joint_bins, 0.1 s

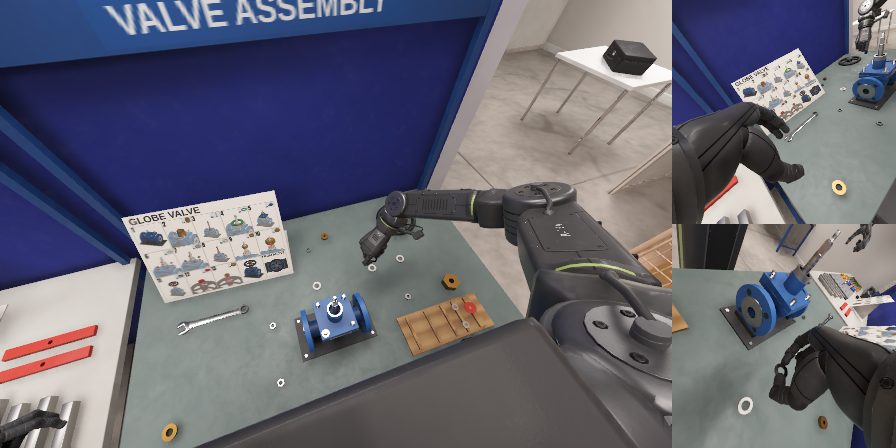R joints 60 48 -99 74 119 -55 -101, 439 -247 130, 1 -6 -100, -31 95 -6, 7, tips 15 25 90, 16 51 92, 6 38 53, -9 36 47, -19 36 42. L joints -54 36 51 106 107 -71 -51, 225 444 260, -1 -40 -92, -93 34 -14, 47, tips 13 -10 104, 20 -69 105, 5 -69 105, -8 -34 55, -18 -33 50. Torso joints 941. Base. Head -18 53. Camera 122 -23 803, 57 -19 -80, -31 -95 0

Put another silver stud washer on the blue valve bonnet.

133 119 125 128 120 131 145 0 128 128 128 128 128 128 128 128 128 128 128 128 128 128 128 128 128 128 128 128 128 128 146 128 128 128 128 128 128 128 128 128 128 128 128 128 128 128 128 128 128 128 128 128
